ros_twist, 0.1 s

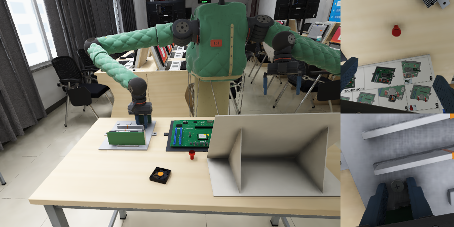R 517 -487 821, 0 0 -100, -11 -99 0, 29. L 628 133 1009, 39 -8 -92, 46 88 12, 110. Base. Camera 1452 -335 1325, -90 -1 -43, 2 100 -5

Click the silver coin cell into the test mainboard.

right_twist: {linear: {x: 0.000, y: 0.000, z: 0.000}, angular: {x: 0.00, y: 0.00, z: 0.00}}
right_gripper: {position: 0.000}
left_twist: {linear: {x: 0.000, y: 0.000, z: 0.000}, angular: {x: 0.00, y: 0.00, z: 0.00}}
left_gripper: {position: 0.110}
cmd_vel: {linear: {x: 0.000, y: 0.000}, angular: {z: 0.00}}
